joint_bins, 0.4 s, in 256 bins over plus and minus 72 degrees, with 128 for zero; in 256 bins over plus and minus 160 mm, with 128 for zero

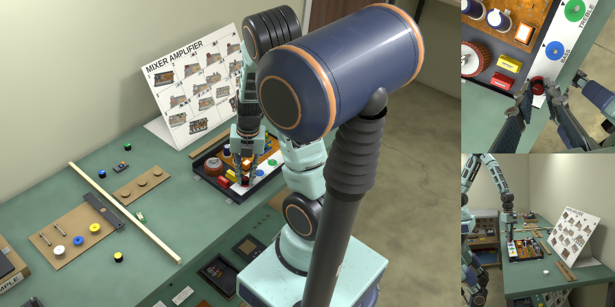R joints 6 25 -21 130 19 28 7, 360 -151 912, 1 0 -100, -76 -65 -1, 21. Torso joints 397. Base. Camera -273 573 1904, 51 -53 -68, -72 -70 1

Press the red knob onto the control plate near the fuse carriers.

130 132 130 127 130 125 126 0 128 128 128 128
